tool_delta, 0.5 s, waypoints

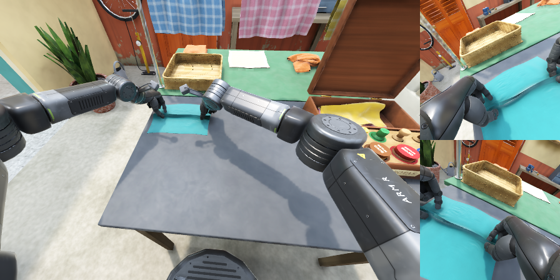R -39 471 528, -27 96 1, 8 1 100, 0, tips 16 43 122, 16 58 124, 7 44 67, -10 40 60, -21 40 54. L -211 469 556, 27 96 -3, -9 0 -100, 12, tips 15 -27 124, 15 -65 126, 6 -43 74, -10 -40 66, -22 -40 59. Base. Head 5 42. Camera 1284, -1 76 64, 100 1 0

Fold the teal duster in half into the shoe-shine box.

R500499500500500500500t502516493i503484493m500501496r500502497l500502497 L499507501500500500489t500493500i501511500m500500500r500500499l500500500 B500500500
